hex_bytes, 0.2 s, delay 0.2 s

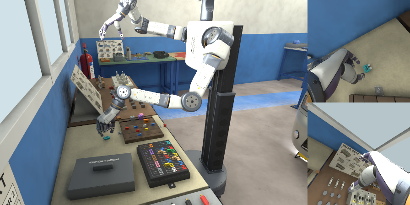R -241 91 1171, 0 100 0, -98 0 -19, 96, tips 15 -12 123, 21 106 124, 4 106 125, -13 107 122, -28 104 102. L -235 509 815, 0 100 0, 82 0 57, 21, tips 15 -22 124, 15 -72 126, 7 -43 75, -10 -40 66, -21 -39 60. Base. Camera 1352, 0 39 92, 100 0 0

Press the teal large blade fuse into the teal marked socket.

80080080080080080000080080080080080080080080080080080080080080080082780488E7FD8027EFC6D800800800800800800800800800800800800800800800800800800
